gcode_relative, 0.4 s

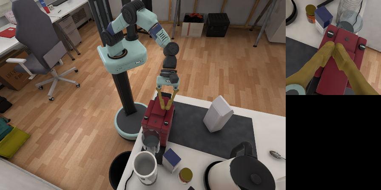R 497 58 257, 56 -41 -72, -59 -81 0, 0. Camera 768 -126 726, -61 21 -77, 42 90 -9

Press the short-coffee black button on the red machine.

G91 G1 X34.1 Y-18.0 Z-16.5 A-0.2 B-0.4 C-0.8 S0.0
